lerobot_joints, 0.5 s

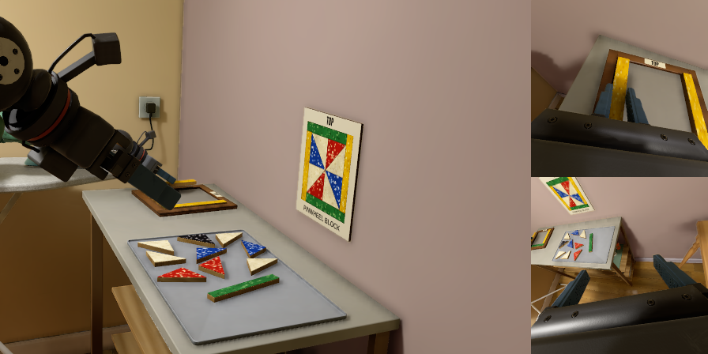R joints -6 76 65 124 -75 93 17, 466 -567 373, 74 32 -60, 31 -94 -12, 110. L joints 109 77 -112 103 -125 42 50, 864 590 52, 81 6 -58, 8 -100 1, 23. Torso joints 467. Base. Camera 311 -1188 540, 44 87 -24, 90 -44 7
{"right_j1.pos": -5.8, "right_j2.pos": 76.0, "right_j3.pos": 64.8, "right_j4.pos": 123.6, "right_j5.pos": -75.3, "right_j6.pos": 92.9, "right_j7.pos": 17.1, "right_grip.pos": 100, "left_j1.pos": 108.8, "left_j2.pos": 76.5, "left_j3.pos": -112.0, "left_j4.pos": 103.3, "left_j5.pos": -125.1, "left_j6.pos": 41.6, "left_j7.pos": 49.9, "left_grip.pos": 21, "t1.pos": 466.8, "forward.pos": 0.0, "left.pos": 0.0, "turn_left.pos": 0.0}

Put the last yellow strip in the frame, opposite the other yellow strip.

{"right_j1.pos": -5.8, "right_j2.pos": 76.0, "right_j3.pos": 64.8, "right_j4.pos": 123.6, "right_j5.pos": -75.3, "right_j6.pos": 92.9, "right_j7.pos": 17.1, "right_grip.pos": 100, "left_j1.pos": 108.5, "left_j2.pos": 76.6, "left_j3.pos": -111.9, "left_j4.pos": 103.2, "left_j5.pos": -125.3, "left_j6.pos": 41.4, "left_j7.pos": 50.0, "left_grip.pos": 12, "t1.pos": 466.9, "forward.pos": 0.0, "left.pos": 0.0, "turn_left.pos": 0.0}
